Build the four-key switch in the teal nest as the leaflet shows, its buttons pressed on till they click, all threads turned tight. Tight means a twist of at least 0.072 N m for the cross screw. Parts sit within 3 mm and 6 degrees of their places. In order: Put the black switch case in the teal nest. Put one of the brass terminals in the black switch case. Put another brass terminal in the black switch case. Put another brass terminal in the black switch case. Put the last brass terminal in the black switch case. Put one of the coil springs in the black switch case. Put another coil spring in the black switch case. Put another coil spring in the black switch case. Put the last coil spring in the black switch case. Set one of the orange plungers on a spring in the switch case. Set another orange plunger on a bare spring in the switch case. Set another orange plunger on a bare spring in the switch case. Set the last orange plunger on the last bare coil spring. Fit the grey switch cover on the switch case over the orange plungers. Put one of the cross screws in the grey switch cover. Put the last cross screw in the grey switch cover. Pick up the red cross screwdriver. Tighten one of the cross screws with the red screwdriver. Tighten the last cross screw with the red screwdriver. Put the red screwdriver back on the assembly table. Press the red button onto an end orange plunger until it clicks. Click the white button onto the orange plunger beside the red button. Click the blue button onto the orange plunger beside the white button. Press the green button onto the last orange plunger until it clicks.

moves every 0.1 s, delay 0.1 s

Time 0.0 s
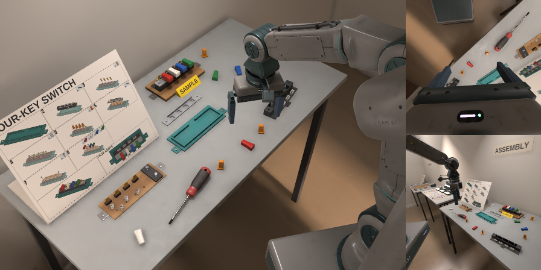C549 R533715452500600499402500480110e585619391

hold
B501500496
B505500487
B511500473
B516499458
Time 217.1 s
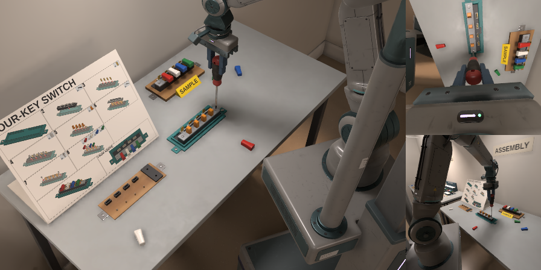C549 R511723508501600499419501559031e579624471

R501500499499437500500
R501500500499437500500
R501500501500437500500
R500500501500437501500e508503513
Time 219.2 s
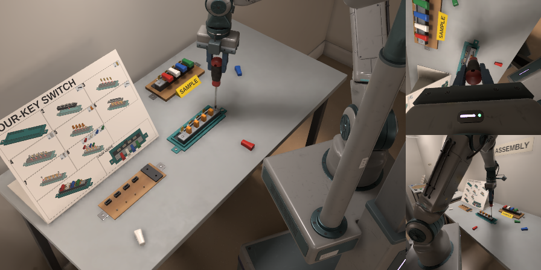C549 R511723509501600499596499470031e592634496

R500504500
R500505500500503500500
R500503500500518500500
R501503500500535500500
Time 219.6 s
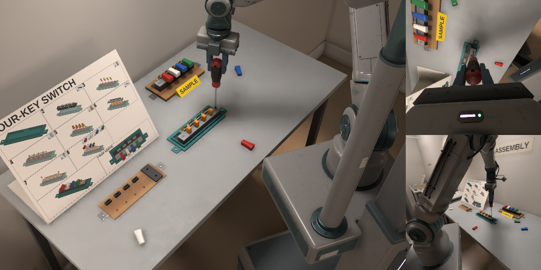C549 R511724509501600499594499467031e592634496

R501503500500548500500e493491483
R501503500500555500500
R500503500500559499500
R500503499500560499500
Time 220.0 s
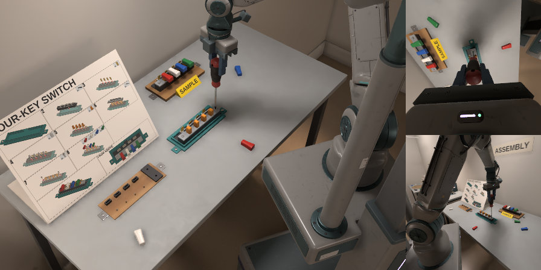C549 R512724509500600499553499415031e589630490

R500503499501560499500
R501503499501557500500
R500500501500483500500
hold
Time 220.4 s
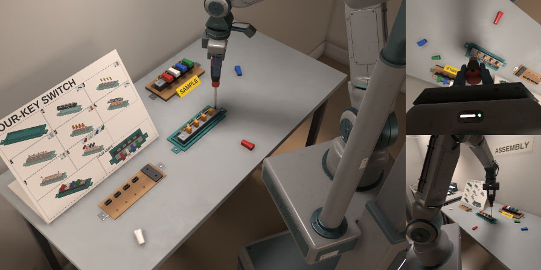C549 R512724508500600499480500402031e585627482

R500500502499471500500
hold
hold
hold
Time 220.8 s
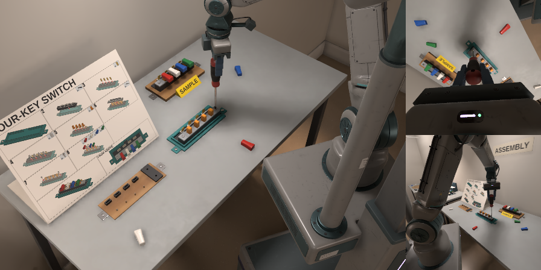C549 R512724509500600499518499402031e586628485

R500502499500504500500
R501503499501509500500
R501503499501511500500
R501503500500512500500
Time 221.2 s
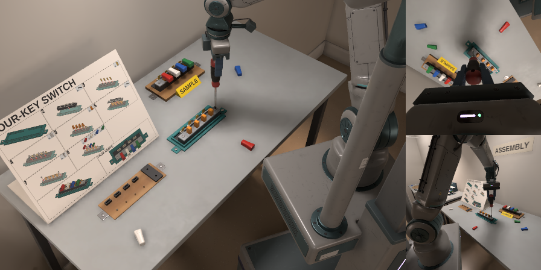C549 R512724508500600500510500401031e586627484

R500503500500511499500
R500503500500509499500
hold
R501503500500503500500
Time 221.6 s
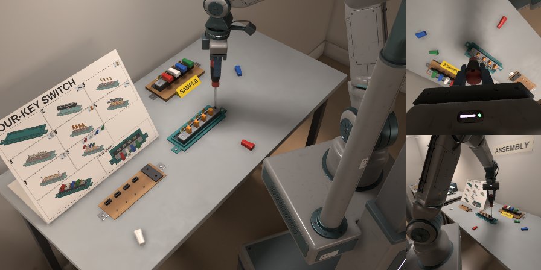C549 R511724508501600500498500400031e585627482

hold
hold
R501503501500495500500
R501502501500491500500e503503507
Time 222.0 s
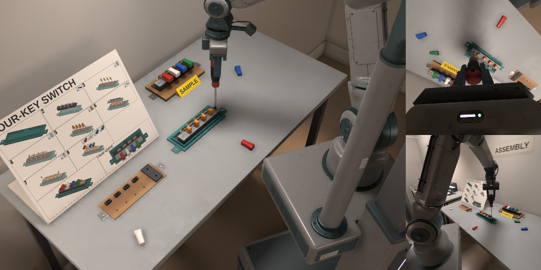C549 R512724508500600500497500400031e585627482

R501497500500492500500
R500489498500498499500
R497478487500506498500
R493472474500515498500
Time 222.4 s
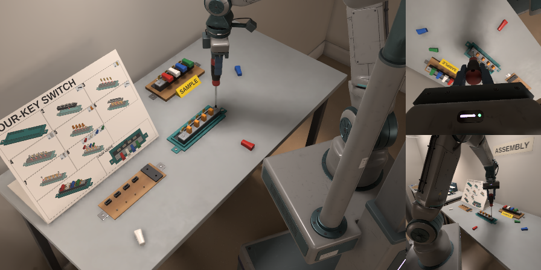C549 R512721508501600500504500400031e587627483

R489482456500526496500
R486495442499534495500
R484505436497540494500
R485508437496544494500
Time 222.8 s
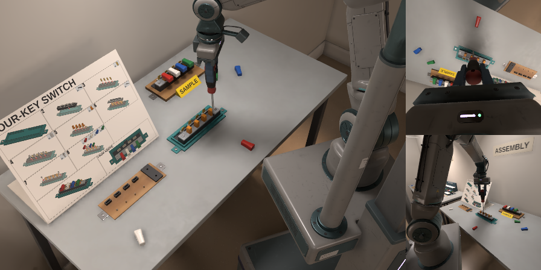C549 R507716489507600498466500406031e583624474

R486510440495546494500
R485509442495546495500
R484508442494545496500
R485508442494545497500
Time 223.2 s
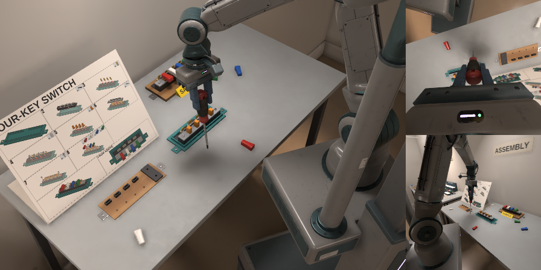C549 R500720465510599486417501445031e575625469

R484509441493546498500
R482509440493546499500
R481510438493544500500
R480513439493541502500
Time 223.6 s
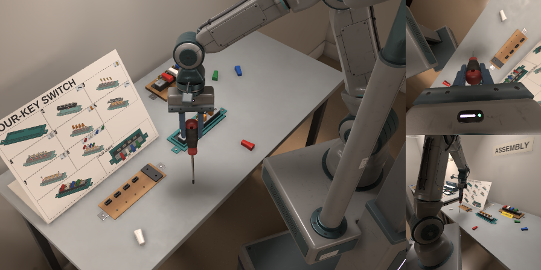C549 R493723440500596474400501505031e570625464

R483519447494534502500
R486524459496526502500
R491524476498516502500
R496519490499508501500
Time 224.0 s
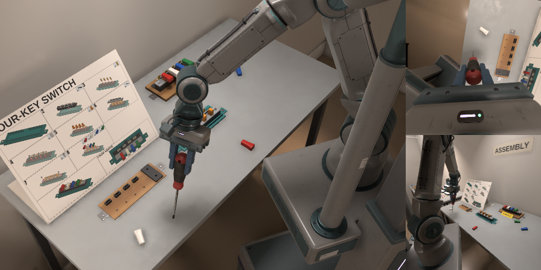C549 R486732421486595471412501548031e565625457

R500510499
hold
hold
hold
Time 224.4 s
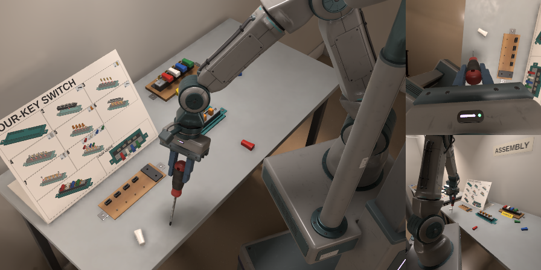C549 R486735420483594470414501551031e562626456

R503506506502500499508
R506509512503500499500
R511515521505500497500e499501504
R513519525506500497508e498501505
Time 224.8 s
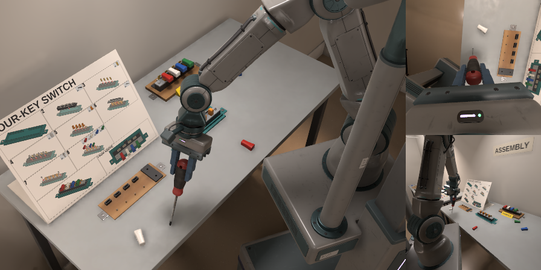C549 R487737422484595472414501552032e563626457

R516521527507500496500e498502503
R516521526507500496500
R514523524507499496500
R512525522507499496500
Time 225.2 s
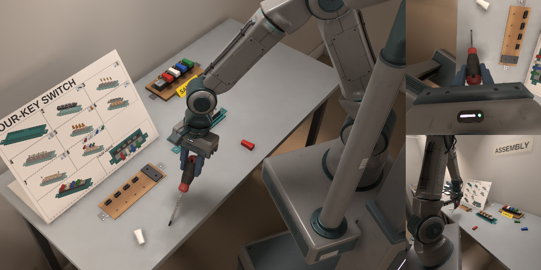C549 R494745433489597480414501552032e562627458

R512528520507500496500
R510529518507500496500
R509530516506500497500
R508530514506500497500
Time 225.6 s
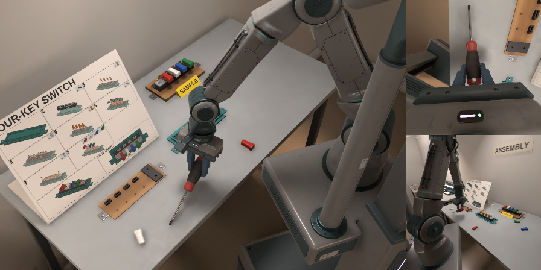C549 R498757440495599489414501551032e556630458

R507531511507500497500
R505531508507500496500
R503525505505500497500
R501516503504500498500
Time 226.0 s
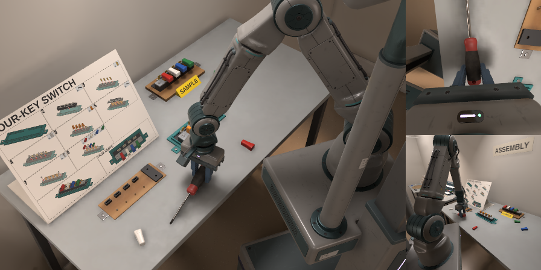C549 R501769445500600498414501551032e547635455

R501507502
hold
R500501500
hold
R500501500500500500515
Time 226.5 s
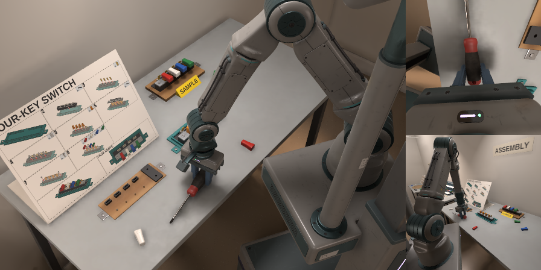C549 R501772445501600500414501551032e544637453

hold
hold
hold
R500499500
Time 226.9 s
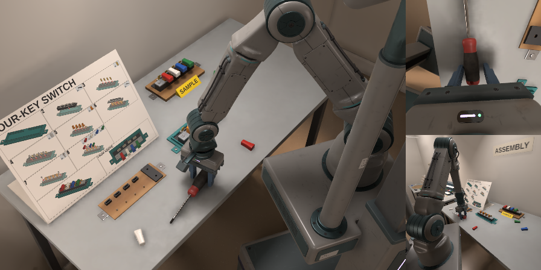C549 R501772445501600500414501551047e544638453

R500494500
R500486500
R501473501500497500500
R503462504500492500483
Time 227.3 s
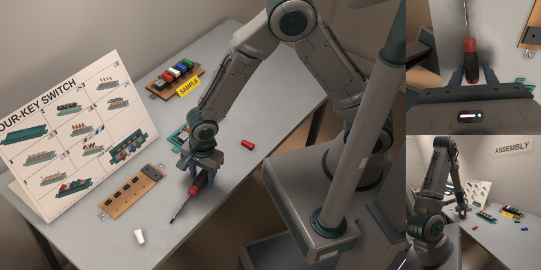C549 R501770445501600500414501551047e545636453

R513458514500480500500
R524461525500468500500
R531474534500460499500
R533487537500458499500e534488520
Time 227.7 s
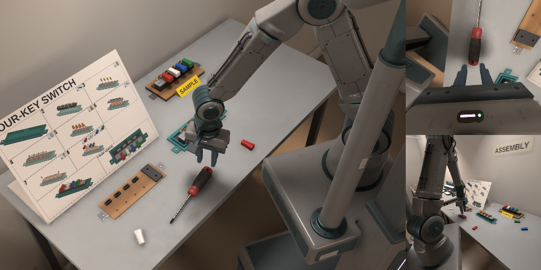C549 R506754450501600500404500527030e560627456

R533496538500457499500
R534499538500457500500
R535503539500456500500
R534508538500458499500
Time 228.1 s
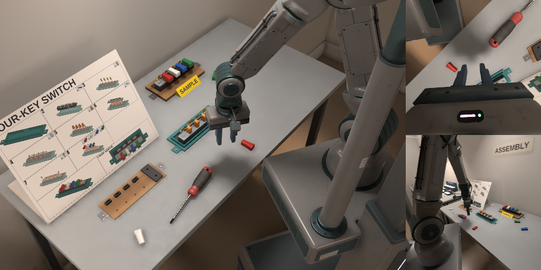C549 R520751465501600500405501468030e574623463

R529518533500464499500
R522526524500472500500
R512525513500483500500
R505517505500492499500
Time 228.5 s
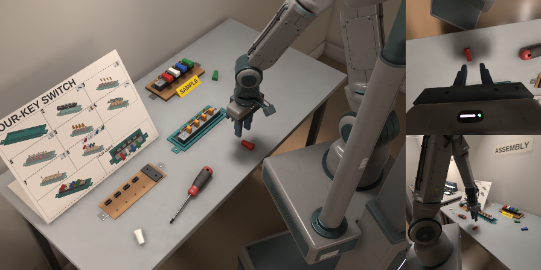C549 R532757478500600500433500426030e578624472

R501509501
hold
hold
hold
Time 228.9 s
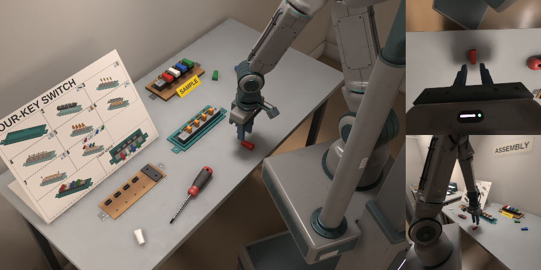C549 R533762479501600499438500421030e575627475

hold
R499508501
R499516501500501501500
R499521501
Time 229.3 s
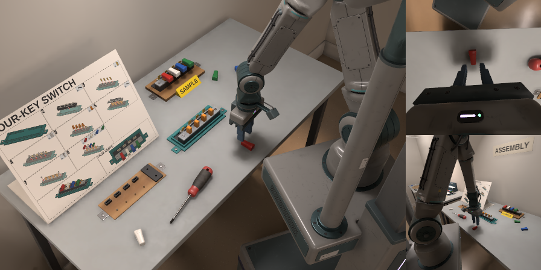C549 R533764479501600500438500421030e574627476

R500519501
R500514500
R500509500
R500504500
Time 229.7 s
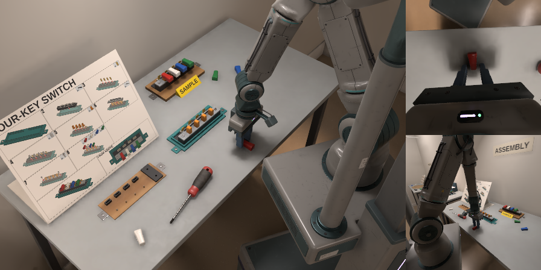C549 R533771480501600499438500422030e567631478

R501502500
R500501500
hold
hold
R500500500500500500470
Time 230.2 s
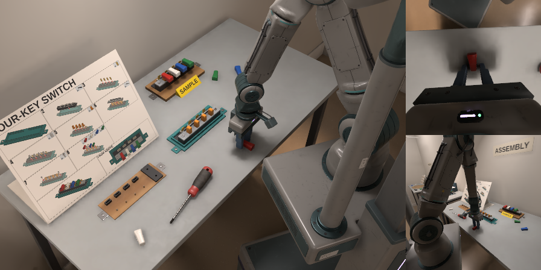C549 R533772480500600499437500422030e565632479

hold
hold
hold
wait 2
R499494500
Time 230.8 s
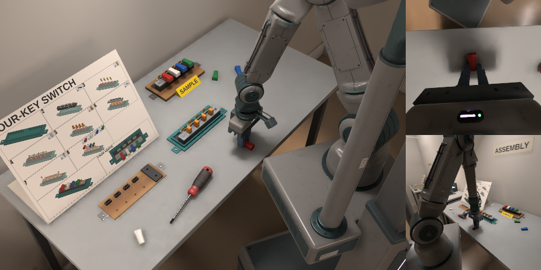C549 R533772480500600499437500422016e565632479

R497487500
R486480502
R472476503500501500500
R456476505500502500500
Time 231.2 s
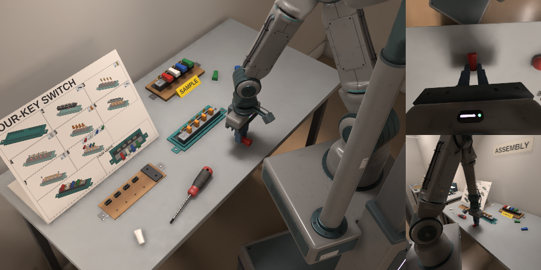C549 R529766480500600500437500422016e569630478

R446477506500502500500e491507507
R441480507500502500500e483512510
R441483507500502500500e479515509
R447488505500502501500e476516507
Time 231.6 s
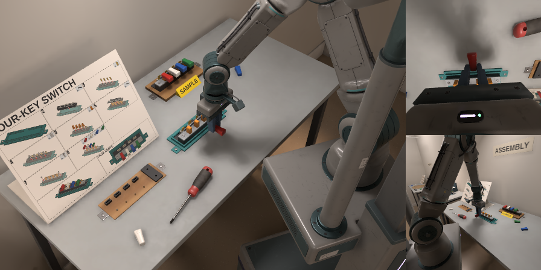C549 R507757483501600500435500424016e566632480

R455494504
R471501504
R485506502
R495505501
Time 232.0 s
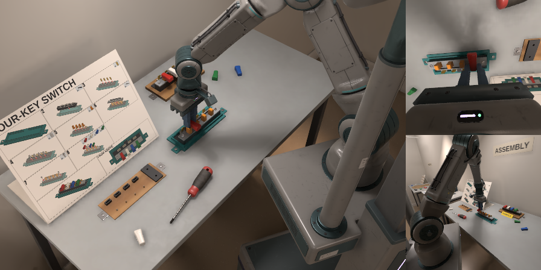C549 R491756485501600500434500425016e557638483

R498502500
hold
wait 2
R501501500
R500502501
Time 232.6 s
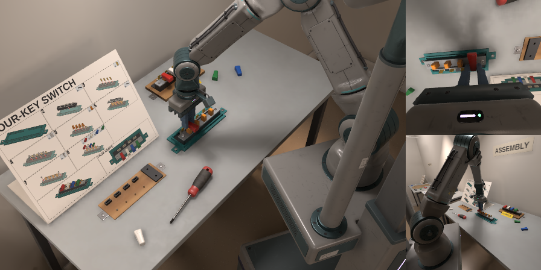C549 R490757485500600500434500425016e556640483

R500503501
R500504501
R501506500
R500506500
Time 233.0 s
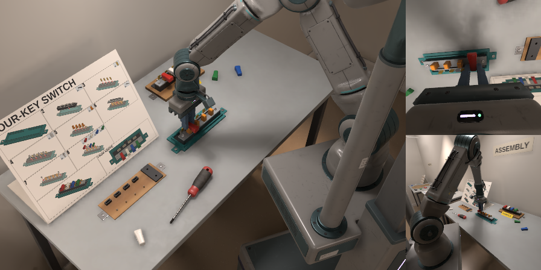C549 R490758485500600500434500425016e555640484

R500506500
R500505500
hold
hold
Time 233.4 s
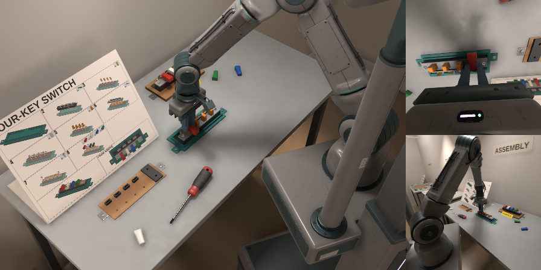C549 R490760485500600500434500425016e554641484

hold
R500503500
R500506500
R500508500
R500511500
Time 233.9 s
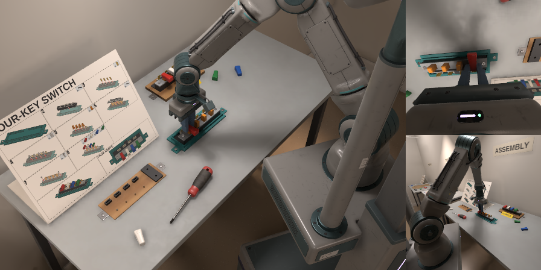C549 R490761485500600500434500425016e553642484

hold
R501511500
hold
hold
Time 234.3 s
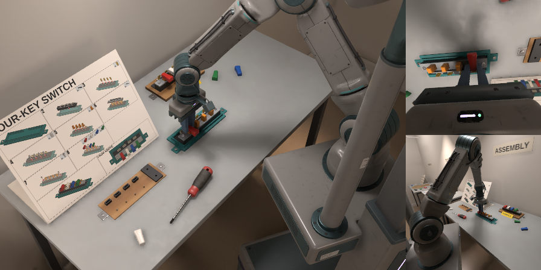C549 R490761485500600500434500425016e553642484

hold
R500504501
R500499501500500499510
R500498500500500500507
hold
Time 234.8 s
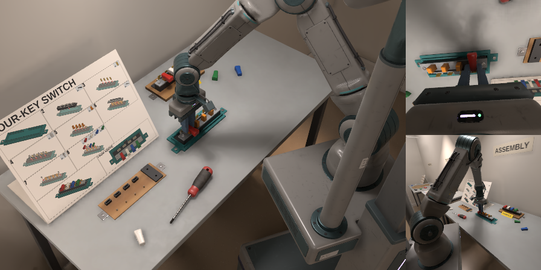C549 R490761485501600499434500425021e553642484

hold
R500499500
R500493501
R500486498500499500500
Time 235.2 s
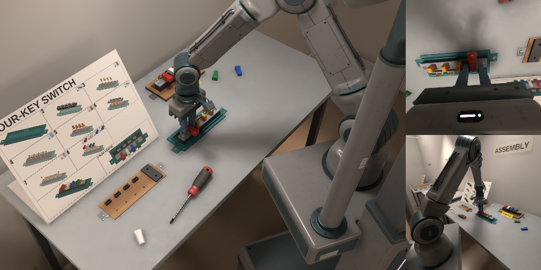C549 R490761485500600499434500425023e553641484

R496479486500492500500
R491478470500482500507
R487485454500469499500
R484495445500460499500
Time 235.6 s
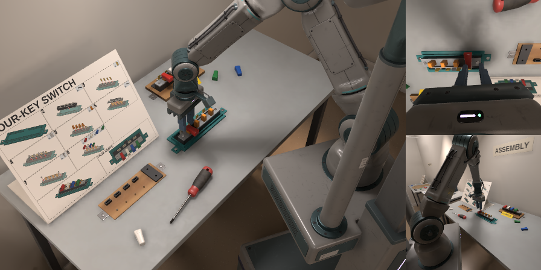C549 R488753480500600499443500418030e556638481

R483503443500455500500e481512496
R484504447500454500500
R487504451500454500500
R487503453500454500500
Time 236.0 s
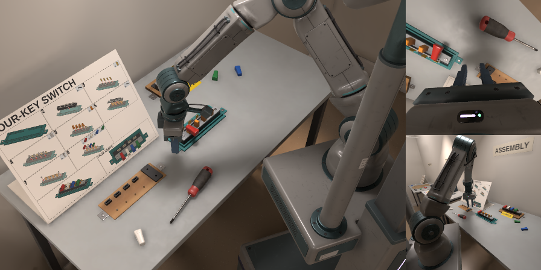C549 R482753458501600500501500400030e549642479

R487503454499454500500
R486503455499454500500
R487504455500454500500
R487504454500454500500e475523491
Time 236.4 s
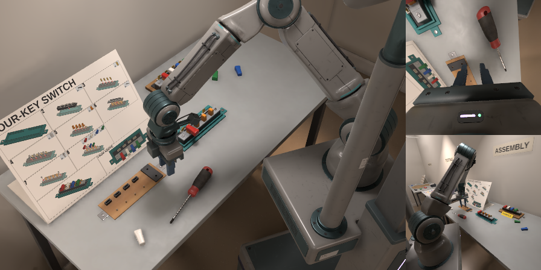C549 R476754439501600499562499421030e540649476

R487504453500454500500e474525489
R486504452500454500500e473527485
R485504447500453500500
R484505444499454500500
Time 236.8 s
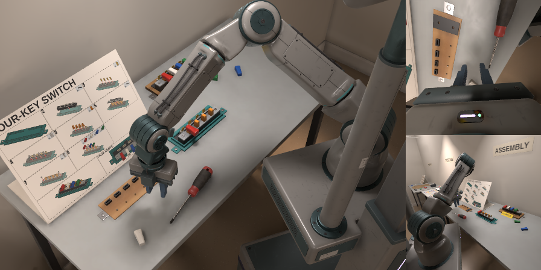C549 R470756420501600500597499475030e529659471

R484508446499461500500
R486510453500469501500
R491512468500481501500
R496511483500490501500
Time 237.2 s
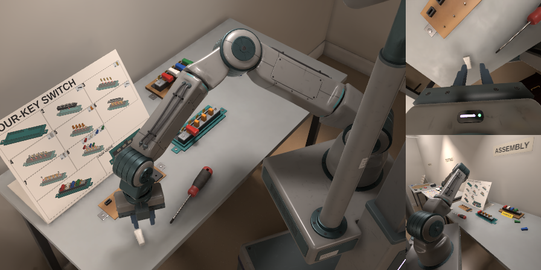C549 R463758399502600500595499531030e518670459

R499508495
hold
hold
R500500500
